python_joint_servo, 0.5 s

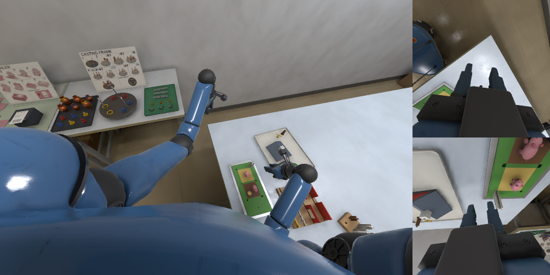R joints 23 -9 119 24 -96 123, 429 -266 115, 36 29 -89, -63 77 -1, 25. L joints -8 39 81 0 -113 79, 653 131 252, 12 -2 -99, 94 -33 12, 36. Torso joints 689. Base. Camera 97 16 850, 51 12 -85, 23 -97 0
right.servo_j([0.404, -0.154, 2.075, 0.422, -1.670, 2.147])
right.gripper.move(0.025)
left.servo_j([-0.147, 0.688, 1.407, 0.002, -1.974, 1.384])
left.gripper.move(0.036)
torso.move(0.689)
base.move(0.000, 0.000, 0.000)

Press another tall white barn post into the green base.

right.servo_j([0.700, 0.088, 1.872, 0.376, -1.948, 1.535])
left.servo_j([-0.147, 0.688, 1.408, 0.002, -1.974, 1.384])
